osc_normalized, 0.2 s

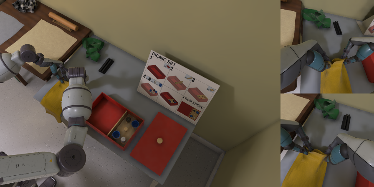R 670 -125 45, -46 31 -84, 88 1 -47, 0, tips 19 50 153, 31 64 155, 6 63 154. L 668 -27 46, -36 -67 -65, -88 1 47, 0, tips 20 -48 154, 29 -65 156, 5 -60 154. Base. Camera 328 -809 1287, 38 23 -90, 55 -84 1

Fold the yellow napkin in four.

[0.074, 0.000, -0.026, 0.000, 0.000, 0.000, 1.00, 0.000, 0.000, 0.000, 0.000, 0.000, 0.000, 0.000, 0.000, 0.000, 0.074, 0.005, -0.028, 0.000, 0.000, 0.000, 0.99, 0.000, 0.000, 0.000, 0.000, 0.000, 0.000, 0.000, 0.000, 0.000, 0.000, 0.000, 0.000]
